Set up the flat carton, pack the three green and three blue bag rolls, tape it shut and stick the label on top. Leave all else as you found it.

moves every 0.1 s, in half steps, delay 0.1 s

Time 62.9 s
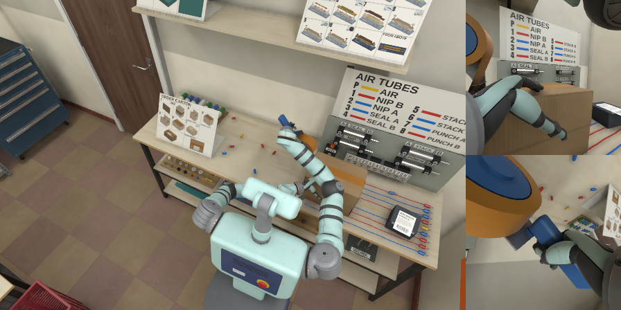C550 R564739494561493579452576544000t537556583i516530581m505526568e592750403 L598788429585548480456545423081t513510603i518412605m505408605e482801435

R480510508489500483500 Lm491522501
R482510507489502485500 Lm491523501
R489506504491500492500
R498500500495500497500
Lm491524501
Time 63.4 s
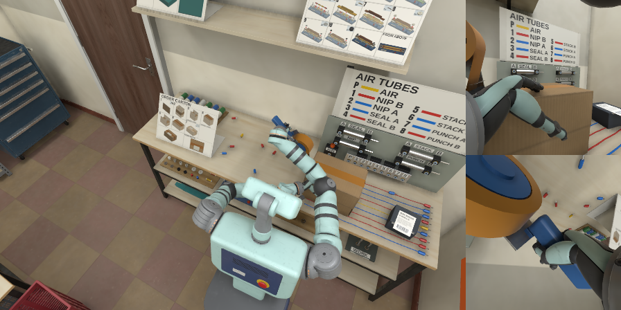C550 R558742497561492579461584538000t537556583i516530581m505526568e585748405 L598788428585548480456546423081t513510603i518412605m505409605e482800435

hold
hold
hold
R502498500496500497500 Lm492524500
R506498501 Lm492525500
hold
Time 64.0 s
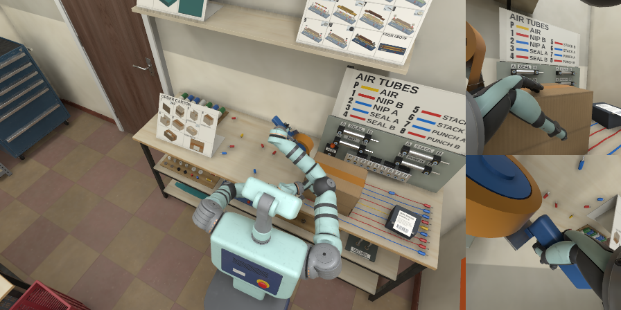C550 R559742497561493579461584537000t537556583i516530581m505526568e585748405 L598788428585548480456546423081t513510603i518412605m504409605e482800436

hold
R502498498 Lm492525500
hold
R500500500
R491510504493496493500
R484522507487494485500 Lm492526500
